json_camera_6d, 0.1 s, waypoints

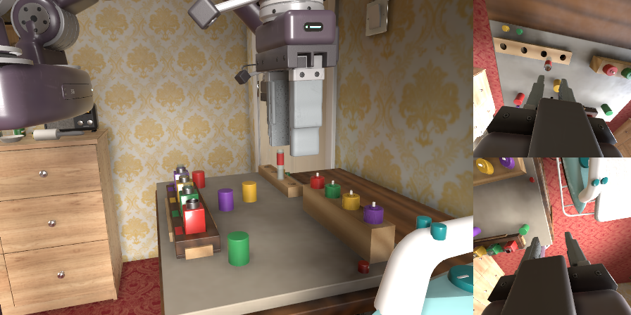R 60 -20 365, 4 97 22, 25 20 -95, 50. L 97 -62 809, 4 98 22, 24 20 -95, 32. Base. Camera 291, -4 -97 -22
{"right": {"position": [0.060, -0.020, 0.365], "rotation": [0.969, -0.095, 0.230, 0.245, 0.204, -0.948], "gripper": 0.050}, "left": {"position": [0.097, -0.062, 0.809], "rotation": [0.970, -0.092, 0.226, 0.240, 0.201, -0.950], "gripper": 0.032}, "base": [0.000, 0.000, 0.000]}

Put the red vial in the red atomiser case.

{"right": {"position": [0.060, -0.020, 0.365], "rotation": [0.968, -0.093, 0.231, 0.246, 0.207, -0.947], "gripper": 0.050}, "left": {"position": [0.108, -0.047, 0.827], "rotation": [0.968, -0.091, 0.234, 0.249, 0.203, -0.947], "gripper": 0.032}, "base": [0.001, 0.000, -0.001]}
